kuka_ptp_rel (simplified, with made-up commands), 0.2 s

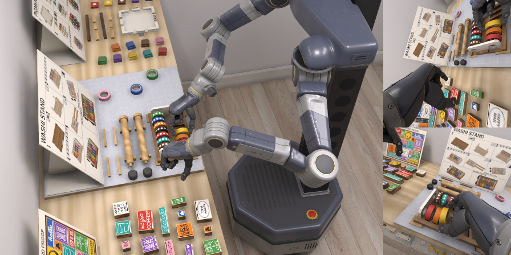R joints 9 47 -78 94 11 -67 83, 475 135 65, 7 43 -90, 99 7 11, 27, tips 14 17 124, 15 73 126, 7 45 64, -10 43 57, -22 42 52. L joints 77 73 -74 97 75 -65 -33, 521 369 161, 22 26 -94, -75 66 0, 34, tips 15 -13 124, 15 -80 126, 6 -44 74, -10 -40 66, -21 -39 60. Torso joints 544. Base. Camera 567 1299 1476, -7 -64 -77, -99 13 -2

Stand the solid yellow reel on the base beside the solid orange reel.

R: PTP_REL {A1 0.02, A2 -0.22, A3 -0.10, A4 -0.26, A5 -0.23, A6 0.33, A7 0.01}
R: GRIP(11.9)
L: GRIP(33.7)
